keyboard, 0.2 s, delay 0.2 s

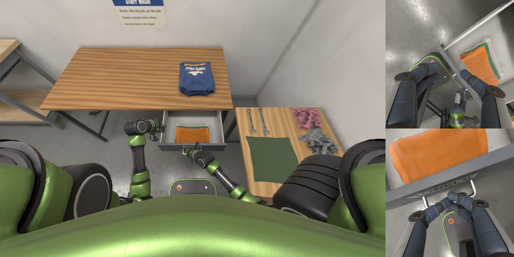R 4 900 276, -1 91 42, 97 11 -23, 0, tips 0 -5 144, 12 4 146, -12 3 146. L -209 732 330, 0 100 5, 63 -4 77, 39, tips 0 29 146, 12 -27 147, -12 -28 147. Base. Head 0 63. Camera 1663, 0 89 45, 100 0 0

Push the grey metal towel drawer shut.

R> w8
